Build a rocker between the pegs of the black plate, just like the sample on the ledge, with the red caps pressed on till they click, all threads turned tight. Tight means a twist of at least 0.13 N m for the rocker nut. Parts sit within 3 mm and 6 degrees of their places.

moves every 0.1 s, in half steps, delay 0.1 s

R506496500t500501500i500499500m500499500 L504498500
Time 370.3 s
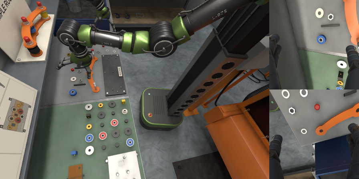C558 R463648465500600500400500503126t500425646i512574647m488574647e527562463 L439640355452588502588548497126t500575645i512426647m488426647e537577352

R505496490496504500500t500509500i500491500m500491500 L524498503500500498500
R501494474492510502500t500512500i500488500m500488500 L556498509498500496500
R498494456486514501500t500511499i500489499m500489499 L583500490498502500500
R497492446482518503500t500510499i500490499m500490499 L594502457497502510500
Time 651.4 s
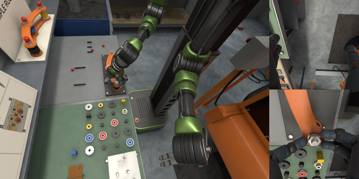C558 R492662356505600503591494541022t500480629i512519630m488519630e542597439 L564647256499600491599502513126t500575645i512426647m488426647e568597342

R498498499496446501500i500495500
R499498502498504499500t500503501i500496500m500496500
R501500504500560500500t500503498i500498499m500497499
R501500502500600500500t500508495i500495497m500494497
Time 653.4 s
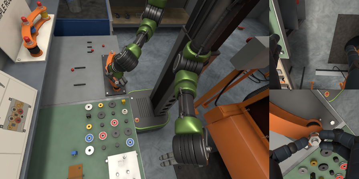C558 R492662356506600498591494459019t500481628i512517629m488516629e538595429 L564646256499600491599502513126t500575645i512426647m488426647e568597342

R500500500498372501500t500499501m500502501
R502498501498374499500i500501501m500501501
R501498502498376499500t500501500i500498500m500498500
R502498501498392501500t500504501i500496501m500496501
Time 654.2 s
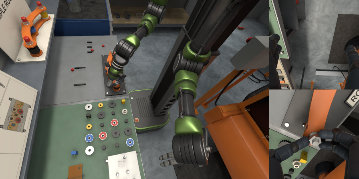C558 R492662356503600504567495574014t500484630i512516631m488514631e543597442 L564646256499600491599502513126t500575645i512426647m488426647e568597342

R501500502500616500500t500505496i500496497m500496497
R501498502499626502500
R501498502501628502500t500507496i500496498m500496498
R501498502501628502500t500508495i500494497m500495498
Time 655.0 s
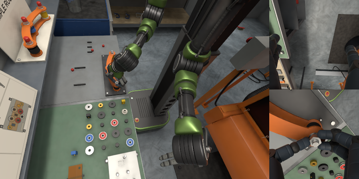C558 R492663356504600496582494443010t500486627i512514630m488512629e537595427 L564646256499600491599502513126t500575645i512426647m488426647e568597342

R502496501502572499500t500502499i500499499m500499499
R502496501501518498500t500499500i500501500m500501500
R502498501501454498500t500498500i500502500m500503500
R500498500500408500500t500497500i500503500m500504500
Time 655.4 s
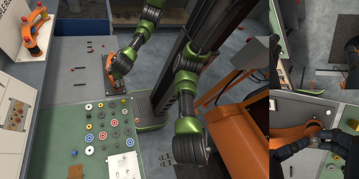C558 R492663356502600495545495411012t500484628i512515630m488513630e534593421 L564647256499600491599502513126t500575645i512426647m488426647e568597342

R501498502500382500500t500498499
R501498502500374500500
R501500502500372500500i500501500m500502500
R501500502499372502500m500501500
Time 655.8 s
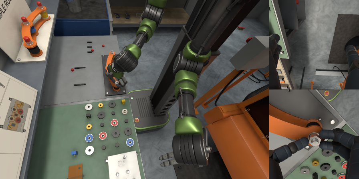C558 R492662356505600498589494456018t500482628i512517630m488516630e538595428 L564646256499600491599502513126t500575645i512426647m488426647e568597342

R501500502498372501500
R502498501498372501500t500498502m500501501
R502498501498376499500t500500501i500498500m500499500
R500498500496386501500t500502502i500496501m500497501
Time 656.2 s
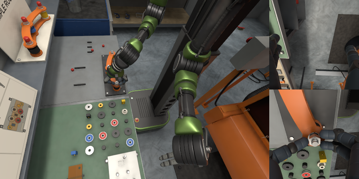C558 R492663356506600503594494534019t500481628i512518630m488517630e542597438 L564647256499600491599502513126t500575645i512426647m488426647e568597342

R500498500496428501500t500504501i500495500m500495500
R499498502496472501500t500504500
Rt500501499i500498499m500499499
Rt500505496i500495497m500497498
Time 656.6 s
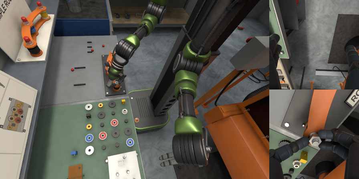C558 R492662356503600504566495575014t500484630i512515631m488514631e543597442 L564646256499600491599502513126t500575645i512426647m488426647e568597342

R501500502500502500500t500507495i500493496m500495497
Ri500494497m500496498
Ri500494497m500496498
R501498502500506500500t500506497
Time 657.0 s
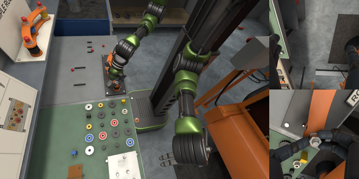C558 R492663356504600504567495575012t500485628i512514630m488513629e543597442 L564647256499600491599502513126t500575645i512426647m488426647e568597342

R501498502500542500500
R501498502500582500500
R501498504500612500500
R501498504499624502500
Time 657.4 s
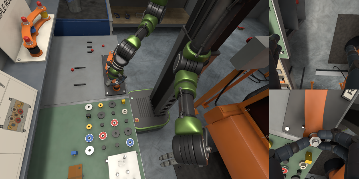C558 R492663356505600503582494558011t500485628i512514630m488513629e543597441 L564646256499600491599502513126t500575645i512426647m488426647e568597342

R501498504501628502500t500508497i500493497m500495498
R503498503501628502500t500509496i500492497
R503498503500628500500i500492496m500494497
R503498503500628500500
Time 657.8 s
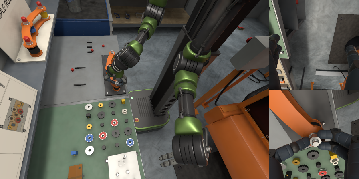C558 R492663356505600499598494483011t500485628i512514630m488512629e540596433 L564647256499600491599502513126t500575645i512426647m488426647e568597342

R503498503502628501500t500508496m500496498
R503498503502622501500t500506497i500494497
R501498502502582501500t500502499i500498499m500499499
R501498502502530501500t500499500i500501500m500501500
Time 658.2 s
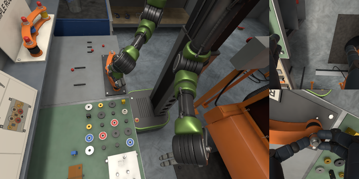C558 R492663356503600495556495418011t500485628i512513630m488512629e535593423 L564646256499600491599502513126t500575645i512426647m488426647e568597342

R502498501501464498500t500498500i500502500m500502500
R502498501498414499500t500497500i500503500m500503500
R501498502498384499500t500497500i500503500m500503500
R499500502500374500500
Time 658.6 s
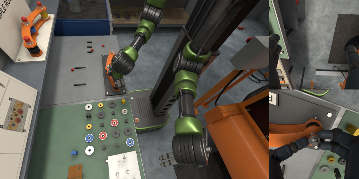C558 R492663356504600496563494422016t500482629i512516630m488514629e535594423 L564647256499600491599502513126t500575645i512426647m488426647e568597342

R499500502499372502500t500499500
R500500500499372502500m500501500
R501500502498372501500
R502500501498372501500t500501501m500501501
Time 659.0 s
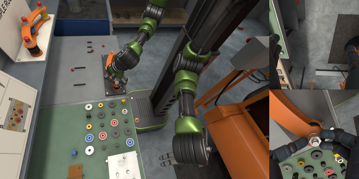C558 R492663356506600500599494490019t500481628i512518630m488516630e540596433 L564646256499600491599502513126t500575645i512426647m488426647e568597342

R501498502498376501500t500501500i500499499m500499500
R502498501498382501500t500503499i500497499m500497500
R500498500498416501500t500508496i500492497m500493497
R500498500498464501500t500514491i500488494m500489494
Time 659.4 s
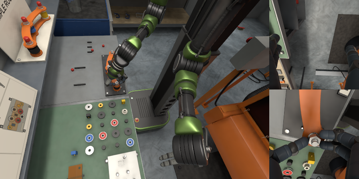C558 R492663356505600504577494563017t500482628i512517630m488516630e543597441 L564646256499600491599502513126t500575645i512426647m488426647e568597342

R499500504498524499500t500515490i500488494m500488494
R501500504500574500500t500512492i500489495m500490495
R501500504500608500500t500513493i500488495m500489495
R498498506499622502500
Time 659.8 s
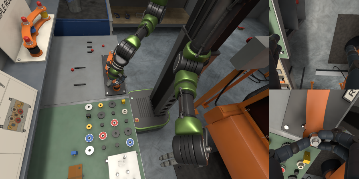C558 R492663355505600504578494562011t500486626i512515629m488512629e543597441 L564646256499600491599502513126t500575645i512426647m488426647e568597342

R498498506499628502500t500512494m500491496
R500500506501628504500t500511494
R501500504501628502500t500510495i500490495m500492496
R503500505501628502500t500509495i500491495
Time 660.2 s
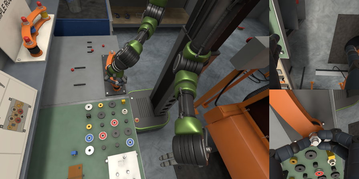C558 R492663356506600499599494489010t500486627i512514630m488512629e540596433 L564647256499600491599502513126t500575645i512426647m488426647e568597342

R503500505500628500500t500508496i500491496m500493497
R503500503502626501500i500492496m500494497
R503498503502596501500t500504498i500496498m500497498
R503498503502546501500t500499500i500499500m500501500
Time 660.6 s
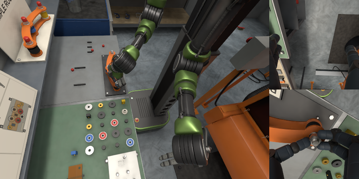C558 R492663356504600495568494427010t500486627i512514630m488511629e535594423 L564646256499600491599502513126t500575645i512426647m488426647e568597342

R504498501500482500500t500498500i500501500m500502500
R502498501500426500500t500497500i500503500m500503500
R502500501500392500500i500503500m500504500
R499500502500376500500
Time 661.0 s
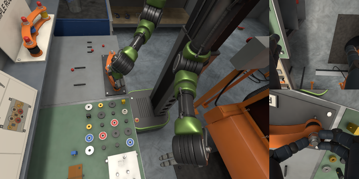C558 R492663356503600496559494419014t500483627i512516630m488513629e535593423 L564647256499600491599502513126t500575645i512426647m488426647e568597342

R499498502499372502500m500504500
R500498500498372501500i500501500
R500498500498372501500
R500498500498372501500t500498502i500500501m500501501
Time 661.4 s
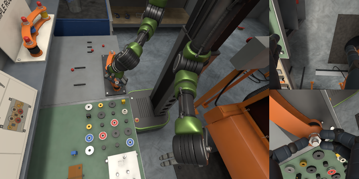C558 R492663356506600500599494485019t500482627i512518630m488517629e540596432 L564646256499600491599502513126t500575645i512426647m488426647e568597342

R500498500498376501500m500500501
R500498500496380501500t500501500i500497499m500498500
R500500500496404501500t500507497i500494497m500494498
R500500500498448501500t500513493i500489495m500489495
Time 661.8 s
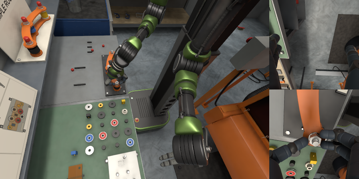C558 R492663356505600504581494559019t500481628i512518630m488518630e542597441 L564646256499600491599502513126t500575645i512426647m488426647e568597342

R499498502498504501500t500517489i500487493m500486493
R501498502500560500500t500514491i500488494m500489494
R501498504500600500500t500512494i500489496m500490496
R501498504500620500500t500508496i500492497m500492497
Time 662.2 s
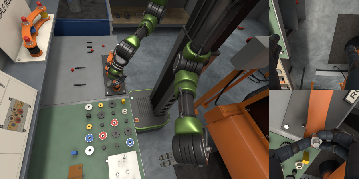C558 R492663356504600504575494566010t500486626i512514629m488513629e543597441 L564646256499600491599502513126t500575645i512426647m488426647e568597342

R501498502499626502500t500510495i500491496
R501498502501628502500t500511494m500491496
R501498502501630502500i500490496
R503498503501630502500
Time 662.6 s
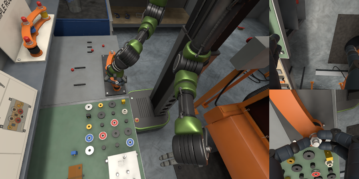C558 R492663356506600499600494496010t500486627i512513629m488513629e540596434 L564646256499600491599502513126t500575645i512426647m488426647e568597342

R504498501501630502500t500510495i500491496
R504498501502630501500
R502498501502610501500t500506497i500495498m500495498
R502498501t500501499i500499500m500499500
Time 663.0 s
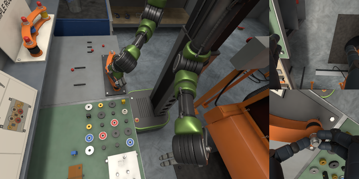C558 R492663356503600495566494425010t500485627i512513629m488513629e536594424 L564646256499600491599502513126t500575645i512426647m488426647e568597342

R502498501502520499500t500499500i500501500m500501500
Rt500498500i500503500m500503500
Rt500498500i500503500m500504500
Rt500499499m500503500
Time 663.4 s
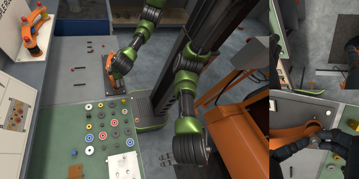C558 R492663356502600495544495410014t500483628i512514630m488514630e534593421 L564647256499600491599502513126t500575645i512426647m488426647e568597342

hold
Ri500501500
hold
R501498502500498500500
R499498502500464500500
R499498502500420500500
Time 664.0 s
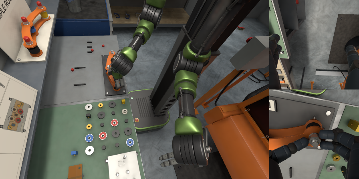C558 R492663356502600495544495411018t500482627i512517630m488517630e534593421 L564646256499600491599502513126t500575645i512426647m488426647e568597342

R501500502500388500500
R501500502499376502500t500500501i500502500m500501500
R501500502498374501500
R501498502498372501500t500499501m500502500
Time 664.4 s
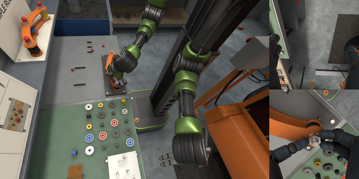C558 R492663356505600498587494451018t500482627i512517630m488517630e538595428 L564646256499600491599502513126t500575645i512426647m488426647e568597342

R501498502498372501500t500499501
R502500501498372501500t500500502i500499501m500499501
R500500500498376501500t500500501i500499500m500499500
R500500500498382501500t500503499i500497499m500496499
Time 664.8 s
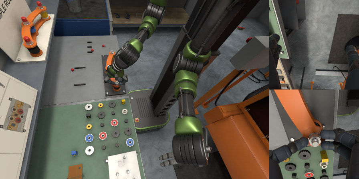C558 R492663356506600502598494519020t500481628i512519630m488519630e541597438 L564646256499600491599502513126t500575645i512426647m488426647e568597342

R500500500498414501500t500508496i500493497m500492497
R499500502498458501500t500514491i500488494m500488494
R501500502498518499500t500516489i500487494m500487493
R501498502500570500500t500514491i500489495
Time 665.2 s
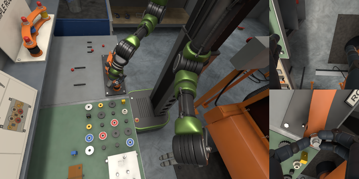C558 R492663356503600504566495575012t500486626i512514629m488515629e543597442 L564646256499600491599502513126t500575645i512426647m488426647e568597342

R501498502500604500500t500510495i500492497m500489495
R501498502499622502500t500509496m500490496
R501498502499628502500m500489495
R501498502499630502500t500511494i500492496
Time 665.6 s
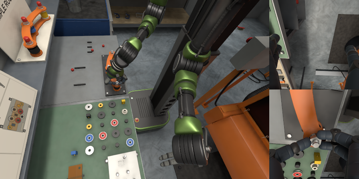C558 R492663356506600502595494531010t500487626i512513629m488515629e542597438 L564646256499600491599502513126t500575645i512426647m488426647e568597342

R502498501499630502500t500510494
R502498501501630502500t500510495i500493497
R502498501501630502500t500508496i500494497m500491495
R502498501502630501500
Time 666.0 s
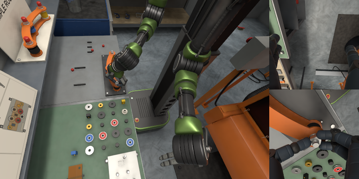C558 R492663356505600496588494453010t500487626i512513629m488514630e538595429 L564646256499600491599502513126t500575645i512426647m488426647e568597342

R500498500502602501500t500504498i500497499m500495498
R500498500502554501500t500501500i500500501m500499500
R500498500502496501500t500499500i500502500m500501500
R499500502502444501500t500498500i500503500m500503500
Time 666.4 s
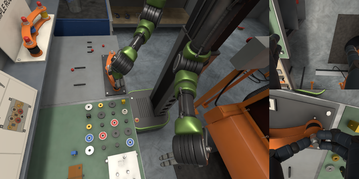C558 R492663356502600495544494410011t500486627i512513629m488515630e534593421 L564646256499600491599502513126t500575645i512426647m488426647e568597342

R500500500500410500500t500498500i500503500
R501498502500394500500t500499499
R501498502500390500500t500502499i500499500m500501501
R501500502499392502500
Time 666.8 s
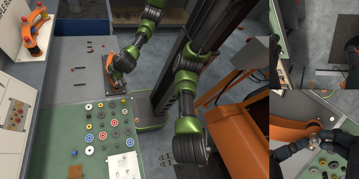C558 R492663356505600496579494439016t500483627i512516629m488517629e537594426 L564646256499600491599502513126t500575645i512426647m488426647e568597342

R501500502499416502500t500497502i500497501m500496501
R501498502499458502500t500496503i500501502
R501498502499510502500t500501501i500499500m500499499
R501500502499560502500t500510495i500494497m500494496
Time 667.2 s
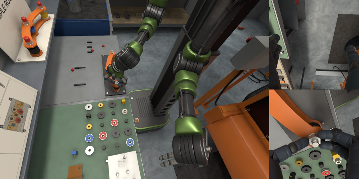C558 R492663356505600500599495487016t500482628i512514630m488515631e540596433 L564646256499600491599502513126t500575645i512426647m488426647e568597342

R501502502500590500500t500516490i500489494m500489493
R501500502500604500500
R501498504500608500500t500510495i500492497m500491496
R501498502502610501500t500509496i500494497
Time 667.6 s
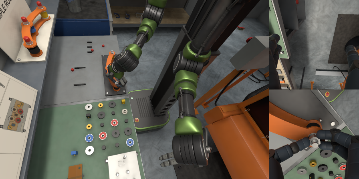C558 R492663356505600497583494445011t500485627i512512629m488515630e537595427 L564646256499600491599502513126t500575645i512426647m488426647e568597342

R501498504502586501500t500504498i500497499m500495498
R501498502502544501500t500500499i500500499m500499500
R501498502502512501500t500499500i500502500m500501500
Rt500497500i500503500m500502500
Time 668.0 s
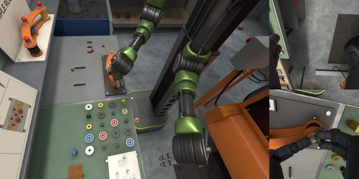C558 R492663356502600495544495410012t500485627i512512629m488515630e534593421 L564647256499600491599502513126t500575645i512426647m488426647e568597342

R501498502500498500500
hold
Rt500500499
hold
Rt500501500
R499500502m500501499
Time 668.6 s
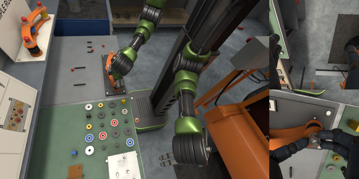C558 R492663356502600496544495410017t500483627i512515629m488517630e534593421 L564646256499600491599502513126t500575645i512426647m488426647e568597342

hold
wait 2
R502500501500464500500
R500500500500428500500
R502500501500404500500
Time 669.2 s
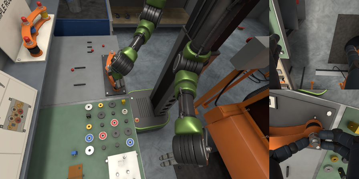C558 R492663356503600496555495416017t500483627i512515629m488518630e534593421 L564646256499600491599502513126t500575645i512426647m488426647e568597342

R501500502500398500500
R501500502498396501500i500501500
R502500501498396501500t500497502i500502501m500501501
R502500501499396502500t500499501i500500501m500500501
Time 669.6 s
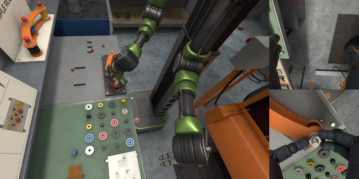C558 R492663356505600498594494466017t500483627i512516629m488518630e538595429 L564646256499600491599502513126t500575645i512426647m488426647e568597342

R501500502499404502500t500503500i500497500m500497500
R501500502500440500500t500509495i500492497m500492496
R499500502498484499500t500515491i500488494m500488494
R501500502498536499500
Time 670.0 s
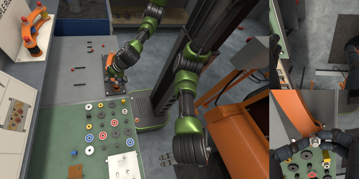C558 R492663356505600501599495515012t500485626i512514629m488515629e541596436 L564646256499600491599502513126t500575645i512426647m488426647e568597342

R501498502498574501500t500510495i500490496m500492497
R501498502499596502500t500508496i500492497m500493497
R501498502499604502500t500509495i500491496m500492496
R502500501502606501500t500511495i500490496m500491496
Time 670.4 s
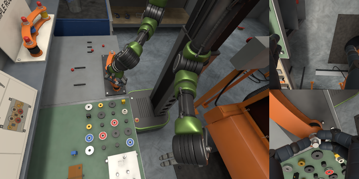C558 R492663356505600498596494472011t500486626i512513629m488515629e539596432 L564646256499600491599502513126t500575645i512426647m488426647e568597342

R502500501502606501500t500512493i500490495m500489495
R502500501502606501500t500510495i500492496m500491496
R502500501502598501500t500508496i500494497m500493497
R500500500502564501500t500503499i500498499m500497499
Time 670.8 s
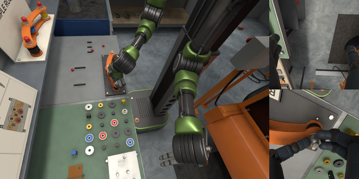C558 R492663356504600495565494425010t500486627i512512629m488515629e536594424 L564646256499600491599502513126t500575645i512426647m488426647e568597342

R500500500502526501500t500499500i500501500m500501500
R500498500502504501500t500498500i500503500m500502500
Rt500497499i500504500m500503500
hold
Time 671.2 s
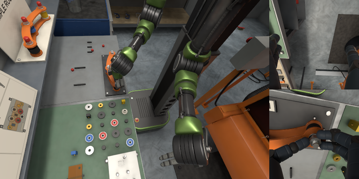C558 R492663356502600495544495410013t500484627i512512629m488516629e534593421 L564646256499600491599502513126t500575645i512426647m488426647e568597342

R499500502500500500500i500502500m500501500
hold
hold
Rt500501500
hold
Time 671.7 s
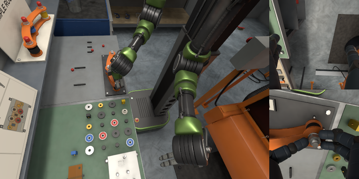C558 R492663356502600496544495410018t500482626i512516629m488518629e534593420 L564646256499600491599502513126t500575645i512426647m488426647e568597342

R501498502500478500500
R502498501500442500500
R502498501500410500500
R501498502499394502500
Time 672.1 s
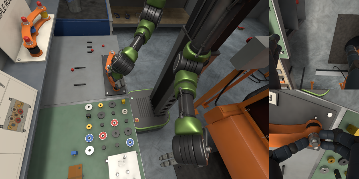C558 R492663356504600496562495422017t500483626i512516629m488518629e535593422 L564647256499600491599502513126t500575645i512426647m488426647e568597342

R501498502498390501500
R501498502498390501500
R499498502498390499500t500498502i500501501m500501501
R502500501499390502500t500500501i500499500m500499500
